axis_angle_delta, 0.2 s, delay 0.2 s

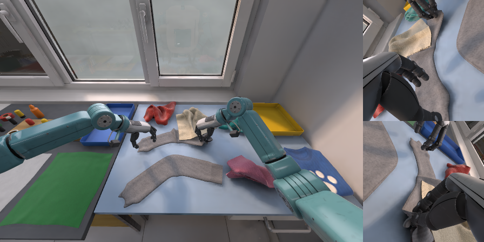R 605 -98 750, 0 0 -100, 34 94 0, 0, tips 17 39 125, 23 52 126, 6 52 125. L 581 161 753, 0 0 -100, -60 80 0, 62, tips 13 -8 123, 25 -84 127, 3 -85 126. Base. Head 0 43. Camera 217 0 1219, 73 0 -68, 0 -100 0

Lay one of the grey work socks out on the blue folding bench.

right position: 0.0 0.0 0.0; thumb: 0.3 3.3 -1.6; index: -0.4 -2.3 -1.1; middle: 0.0 -1.0 -0.5
left position: 0.6 -0.1 -0.1; rotation: 0.00 0.01 -1.00 2.8; gripper: 6.3; thumb: 0.2 0.0 0.1; index: -0.2 -0.2 -0.2; middle: 0.1 -0.1 -0.1
base: 0.0 0.0 0.0
